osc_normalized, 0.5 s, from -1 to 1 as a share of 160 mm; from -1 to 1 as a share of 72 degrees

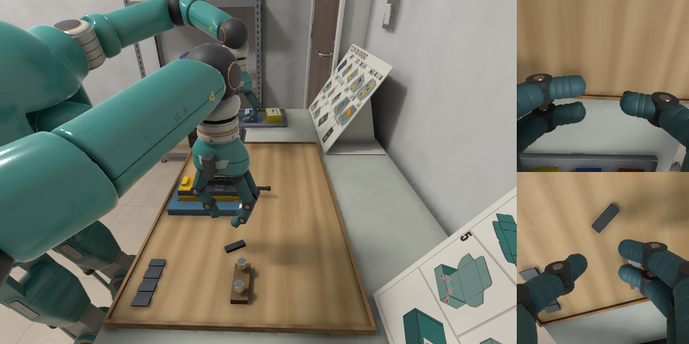R 479 -148 112, 0 1 -100, 96 -27 0, 25, tips 0 -22 146, 12 21 146, -12 21 147. L 461 258 115, 0 0 -100, -100 0 0, 25, tips 0 21 129, 12 -20 131, -12 -20 130. Base. Camera 553 -517 430, -4 84 -54, 100 4 -2

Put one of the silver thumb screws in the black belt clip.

[0.130, -0.505, -0.163, 0.000, 0.002, 0.486, 0.61, 0.000, 0.000, 0.000, 0.000, 0.000, 0.000, 0.000, 0.000, 0.000, 0.000, 0.000, 0.000, 0.000, 0.000, 0.000, 0.60, 0.000, 0.000, 0.000, 0.000, 0.000, 0.000, 0.000, 0.000, 0.000, 0.000, 0.000, 0.000]
